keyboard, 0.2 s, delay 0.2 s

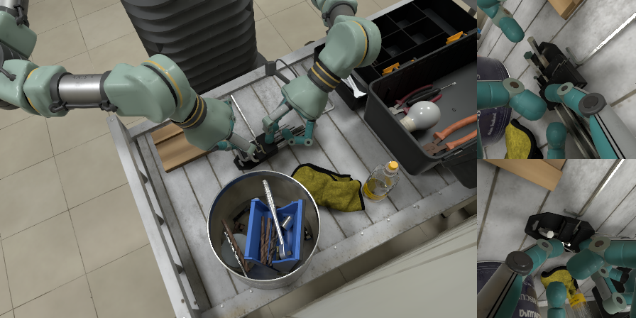R -74 578 314, 36 93 11, 84 -37 39, 10, tips 0 0 147, 17 10 108, -17 9 108. L -5 610 340, -66 65 -39, -26 29 92, 13, tips 0 -5 144, 16 -10 108, -16 -10 109. Base. Camera 643, -11 90 43, 99 12 0

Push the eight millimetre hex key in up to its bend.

R> d4 w2 i1 e8 j2 L> thumb 0 3 1
